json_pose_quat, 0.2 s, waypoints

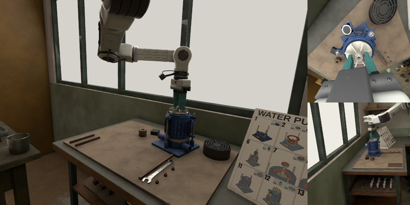R 664 123 212, 0 0 -100, -19 -98 0, 36. Base. Camera 114 -444 378, 57 80 -20, 82 -58 4
{"arm": {"position": [0.664, 0.123, 0.212], "rotation": [0.002, 0.995, -0.096, 0.002], "gripper": 0.036}, "base": [0.000, 0.000, 0.000]}

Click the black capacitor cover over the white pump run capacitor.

{"arm": {"position": [0.664, 0.130, 0.235], "rotation": [0.001, 0.998, -0.070, 0.003], "gripper": 0.055}}
